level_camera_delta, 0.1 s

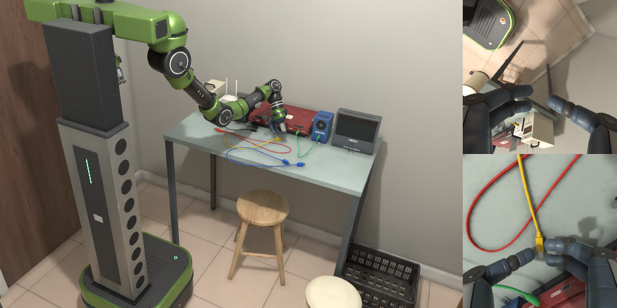R 253 970 1725, 6 100 3, -43 0 90, 12, tips 0 -15 130, 12 14 131, -12 14 130. L -549 802 1959, 30 95 6, -20 0 98, 18, tips 0 18 129, 12 -17 130, -12 -17 130. Base. Camera 1003, 1 53 85, 100 -2 0

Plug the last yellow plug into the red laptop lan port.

R499505502496500498501t500500500i500500500m500500500 L500500500t500500500i500500500m500500500 B500500500
